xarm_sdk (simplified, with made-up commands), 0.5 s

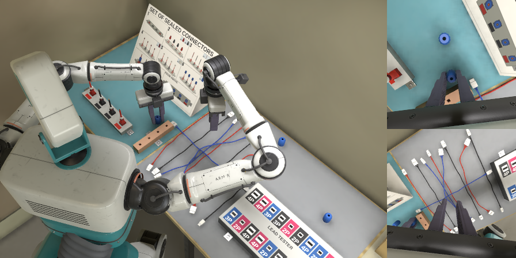R 384 -319 194, 0 0 -100, -94 -34 0, 24. L 477 -83 21, 0 0 -100, 56 -83 1, 24. Base. Camera -412 -464 1278, 57 15 -81, 26 -97 0
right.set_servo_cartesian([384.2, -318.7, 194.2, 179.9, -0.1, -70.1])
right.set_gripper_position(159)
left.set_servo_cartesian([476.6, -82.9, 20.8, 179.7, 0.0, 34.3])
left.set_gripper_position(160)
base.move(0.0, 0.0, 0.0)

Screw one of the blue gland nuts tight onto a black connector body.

left.set_servo_cartesian([481.5, -34.4, 70.3, 179.7, 0.1, 54.1])
left.set_gripper_position(106)
